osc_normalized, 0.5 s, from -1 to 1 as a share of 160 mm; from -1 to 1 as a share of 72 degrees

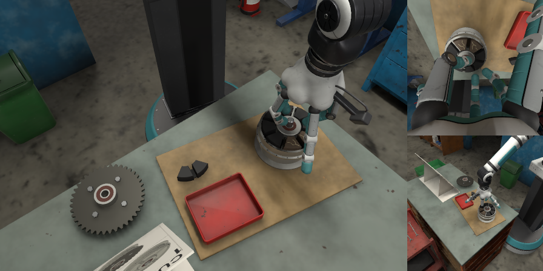R 639 -24 170, -8 -5 -100, -66 -75 10, 31, tips 0 -24 147, 113 -37 129, 14 19 146, -13 19 146, -113 -36 129. Base. Camera 924 -315 674, -52 18 -83, 38 92 -4

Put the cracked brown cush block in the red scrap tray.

[0.105, 0.242, -0.136, -0.039, -0.006, -0.319, 0.61, 0.000, 0.000, 0.000, 0.000, 0.000, 0.000, 0.000, 0.000, 0.000, 0.000, 0.000, 0.000, 0.000, 0.000, 0.000, 0.000, 0.000, 0.000]
